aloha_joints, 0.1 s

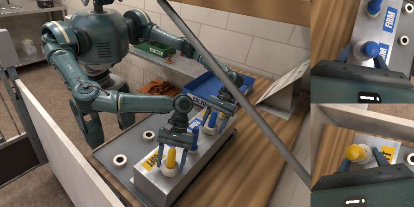R joints 76 15 -79 60 -137 99 106, 627 -195 145, 24 -49 -84, -90 -44 -1, 63. L joints 79 16 -81 42 -71 72 -68, 632 76 145, 2 -54 -84, -100 -5 0, 64. Torso joints 472. Base. Camera 844 -551 690, -52 62 -58, 75 67 5
[1.385, 0.286, -1.414, 0.738, -1.246, 1.262, -1.180, 0.58, 1.328, 0.254, -1.377, 1.044, -2.396, 1.731, 1.844, 0.58, 0.472, 0.000, 0.000, 0.000]

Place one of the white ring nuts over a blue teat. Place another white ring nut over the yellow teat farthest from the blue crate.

[1.393, 0.426, -1.491, 1.058, -1.378, 1.024, -0.673, 0.58, 1.316, 0.398, -1.397, 1.275, -2.387, 1.606, 1.645, 0.58, 0.472, 0.000, 0.000, 0.000]
